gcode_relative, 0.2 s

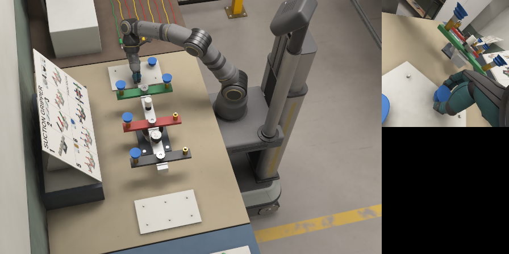R 431 -165 853, 0 0 -100, 12 99 0, 27, tips 13 19 105, 20 58 105, 6 58 105. Base. Camera 602 1211 2491, -17 -54 -82, -97 23 5

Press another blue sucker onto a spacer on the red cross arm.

G91 G1 X-0.1 Y0.2 Z10.8 A0.0 B0.0 C0.0 S8.3
M100 (thumb) 1.1 13.9 -5.0
M100 (index) -1.0 -6.6 -2.0
M100 (middle) -1.1 -7.3 -2.8
